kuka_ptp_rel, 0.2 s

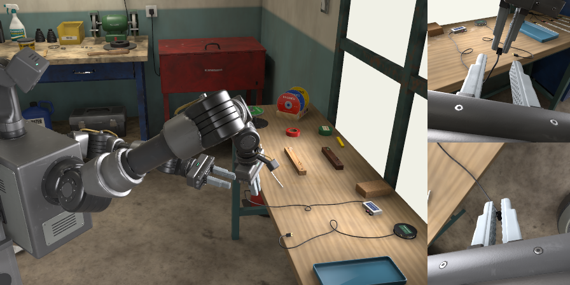R joints -28 130 22 111 -54 14 40, 509 -467 106, 29 -3 -96, -95 -16 -28, 9. L joints 69 -16 -80 75 -10 -18 -126, 492 -383 116, 26 -96 -13, -95 -23 -23, 32. Torso joints 556. Camera -447 -1056 793, 71 56 -43, 61 -79 -1

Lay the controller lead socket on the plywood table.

R: PTP_REL {A1 -2.12, A2 -1.13, A3 -1.48, A4 -6.15, A5 0.72, A6 -0.88, A7 0.34}
R: GRIP(0.0)
L: PTP_REL {A1 1.21, A2 3.51, A3 1.52, A4 6.59, A5 -2.39, A6 -2.97, A7 2.40}
